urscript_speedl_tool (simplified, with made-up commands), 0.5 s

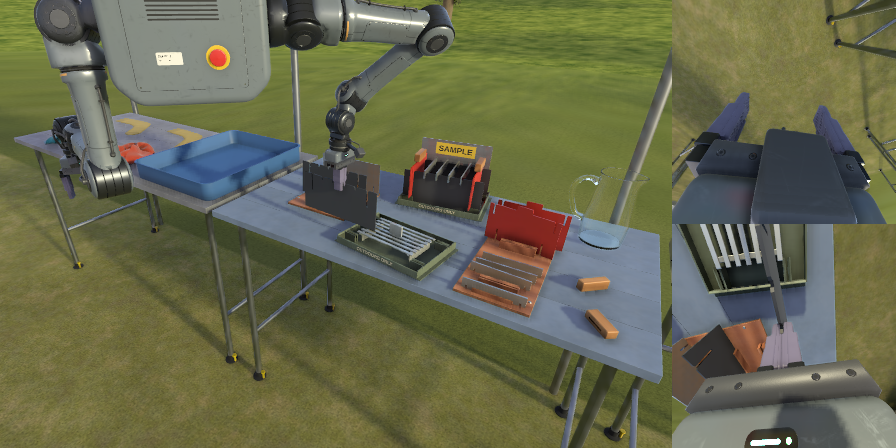R 12 528 1229, 0 100 0, -62 -1 -78, 3. L -790 549 1221, 0 100 0, 98 0 20, 94. Base. Camera 1592, 0 48 88, 100 0 0

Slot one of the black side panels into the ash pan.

right: speedl(in_tool([0.229, 0.039, 0.002, 0.01, -0.01, 0.08]), a=5)
right: rq_move(255)
left: speedl(in_tool([0.000, 0.000, 0.000, 0.00, 0.00, 0.00]), a=5)
left: rq_move(0)
set_base([0.000, 0.000, 0.000])
